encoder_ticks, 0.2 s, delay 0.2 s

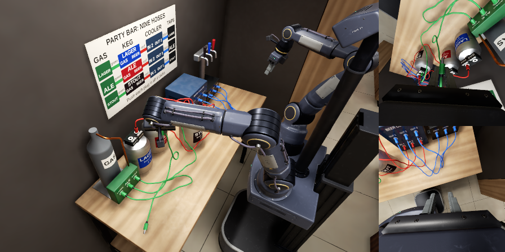R joints 44 -30 22 108 -4 78 -13, 276 -332 1163, 25 -5 -97, -21 -98 0, 31. L joints 17 17 5 72 7 77 107, 520 307 1132, 26 -42 -87, 84 54 0, 14. Torso joints 500. Base. Camera 106 814 1759, 36 -64 -68, -86 -50 1
2544,1701,2296,3275,2000,2936,1900,31,2239,2242,2107,2870,2133,2923,3265,14,500,0,0,2048

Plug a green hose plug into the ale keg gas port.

2544,1702,2296,3275,2000,2936,1900,31,2193,2287,2145,2892,2234,2713,3364,0,500,0,0,2048
